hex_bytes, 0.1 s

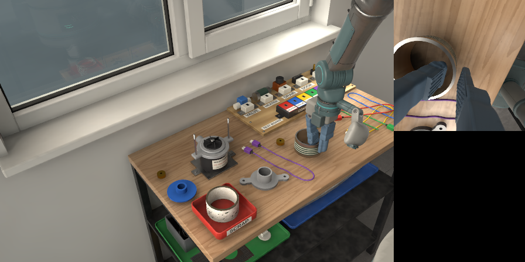R 318 740 842, 0 100 -1, 55 -1 -83, 20. Camera 783, -5 61 79, 100 8 0

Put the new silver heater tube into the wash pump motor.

7FC7E981F8067F7800C71
